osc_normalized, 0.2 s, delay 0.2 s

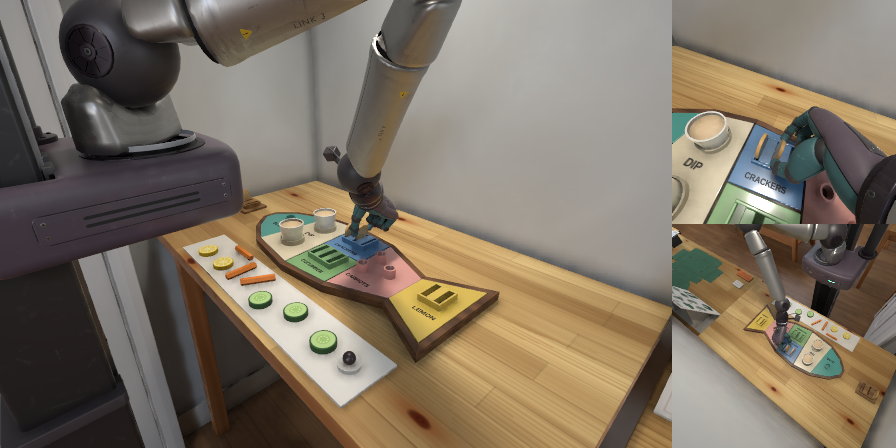R 490 55 59, 0 44 -90, 100 1 0, 20, tips 16 22 124, 15 70 125, 6 45 64, -10 43 57, -22 41 51. Base. Camera -49 -497 413, 58 70 -40, 76 -65 -2

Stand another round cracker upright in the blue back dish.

[-0.005, 0.006, -0.004, -0.024, 0.009, 0.002, 0.90, 0.000, 0.000, 0.000, 0.000, 0.000, 0.000, 0.000, 0.000, 0.000, 0.000, 0.000, 0.000, 0.000, 0.000, 0.000, 0.000, 0.000, 0.000]
